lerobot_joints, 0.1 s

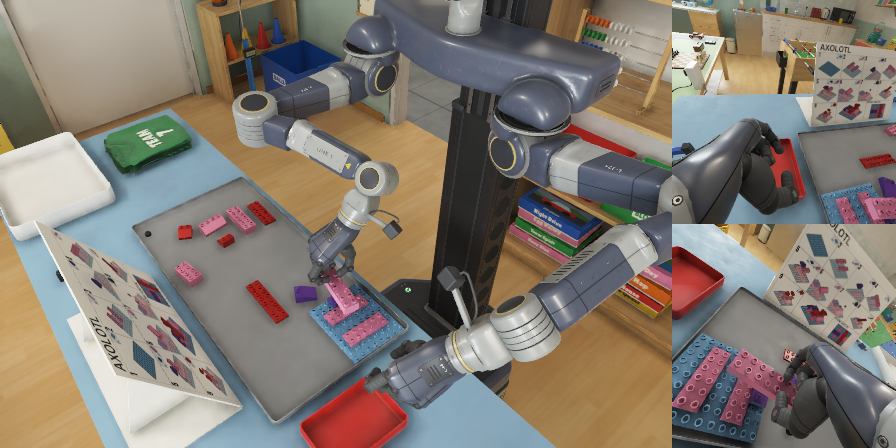R joints 1 86 -98 102 50 -98 112, 414 47 858, -1 -1 -100, 98 -19 -1, 8, tips 17 31 107, 18 62 108, 6 45 63, -10 42 56, -22 42 51. L joints 79 98 -102 88 140 -42 4, 513 304 950, -4 -68 -73, -99 -5 10, 15, tips 17 -26 107, 17 -67 108, 6 -44 74, -10 -40 66, -22 -39 59. Torso joints 500. Base. Camera 831 625 1649, -45 -60 -67, -78 63 -4
{"right_j1.pos": 0.8, "right_j2.pos": 85.8, "right_j3.pos": -98.1, "right_j4.pos": 101.9, "right_j5.pos": 50.4, "right_j6.pos": -97.8, "right_j7.pos": 112.5, "right_grip.pos": 8, "right_thumb_x.pos": 17.1, "right_thumb_y.pos": 30.6, "right_thumb_z.pos": 106.9, "right_index_x.pos": 17.8, "right_index_y.pos": 62.0, "right_index_z.pos": 108.0, "right_middle_x.pos": 6.3, "right_middle_y.pos": 44.8, "right_middle_z.pos": 62.8, "right_ring_x.pos": -9.7, "right_ring_y.pos": 42.5, "right_ring_z.pos": 56.3, "right_little_x.pos": -21.9, "right_little_y.pos": 41.8, "right_little_z.pos": 51.2, "left_j1.pos": 79.4, "left_j2.pos": 98.1, "left_j3.pos": -102.0, "left_j4.pos": 88.2, "left_j5.pos": 140.1, "left_j6.pos": -41.9, "left_j7.pos": 4.1, "left_grip.pos": 15, "left_thumb_x.pos": 17.0, "left_thumb_y.pos": -26.0, "left_thumb_z.pos": 106.8, "left_index_x.pos": 17.4, "left_index_y.pos": -67.5, "left_index_z.pos": 107.9, "left_middle_x.pos": 6.5, "left_middle_y.pos": -43.5, "left_middle_z.pos": 74.3, "left_ring_x.pos": -9.8, "left_ring_y.pos": -40.0, "left_ring_z.pos": 65.9, "left_little_x.pos": -21.5, "left_little_y.pos": -39.5, "left_little_z.pos": 59.3, "t1.pos": 500.3, "forward.pos": 0.0, "left.pos": 0.0, "turn_left.pos": 0.0}

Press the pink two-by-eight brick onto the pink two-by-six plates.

{"right_j1.pos": -5.7, "right_j2.pos": 85.0, "right_j3.pos": -97.5, "right_j4.pos": 95.5, "right_j5.pos": 49.0, "right_j6.pos": -94.4, "right_j7.pos": 107.8, "right_grip.pos": 0, "right_thumb_x.pos": 18.1, "right_thumb_y.pos": 38.6, "right_thumb_z.pos": 102.9, "right_index_x.pos": 19.8, "right_index_y.pos": 53.0, "right_index_z.pos": 104.1, "right_middle_x.pos": 6.3, "right_middle_y.pos": 44.8, "right_middle_z.pos": 62.7, "right_ring_x.pos": -9.8, "right_ring_y.pos": 42.7, "right_ring_z.pos": 56.2, "right_little_x.pos": -21.3, "right_little_y.pos": 40.9, "right_little_z.pos": 51.3, "left_j1.pos": 79.4, "left_j2.pos": 98.0, "left_j3.pos": -102.1, "left_j4.pos": 88.2, "left_j5.pos": 140.0, "left_j6.pos": -41.8, "left_j7.pos": 4.1, "left_grip.pos": 16, "left_thumb_x.pos": 17.2, "left_thumb_y.pos": -25.5, "left_thumb_z.pos": 106.8, "left_index_x.pos": 17.4, "left_index_y.pos": -67.6, "left_index_z.pos": 108.0, "left_middle_x.pos": 6.5, "left_middle_y.pos": -43.9, "left_middle_z.pos": 73.7, "left_ring_x.pos": -9.9, "left_ring_y.pos": -40.1, "left_ring_z.pos": 65.4, "left_little_x.pos": -21.3, "left_little_y.pos": -39.5, "left_little_z.pos": 59.0, "t1.pos": 500.8, "forward.pos": 0.1, "left.pos": -0.1, "turn_left.pos": 0.0}
